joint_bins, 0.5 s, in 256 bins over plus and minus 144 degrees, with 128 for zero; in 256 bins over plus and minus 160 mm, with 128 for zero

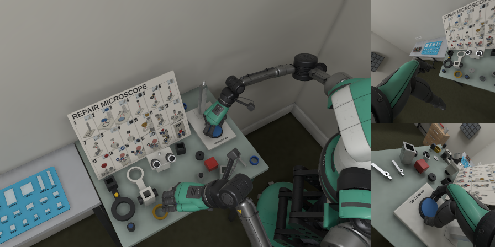R joints 61 53 -53 104 80 -61 -20, 533 -145 33, 2 1 -100, 51 86 1, 51, tips 15 10 124, 23 76 125, 6 76 125, -10 42 56, -22 42 51. L joints 104 61 -53 101 75 -98 33, 540 296 341, 0 0 -100, -100 0 0, 96, tips 15 12 123, 21 -106 124, 4 -106 125, -13 -107 122, -28 -104 102. Torso joints 178. Base. Camera 486 607 1229, 12 -53 -84, -97 -25 2

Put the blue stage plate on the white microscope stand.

128 128 128 128 128 128 128 158 128 116 129 129 135 129 128 134 129 128 128 128 128 128 128 128 128 128 128 128 128 128 255 128 128 128 128 128 128 128 128 128 128 128 128 128 128 128 128 128 128 128
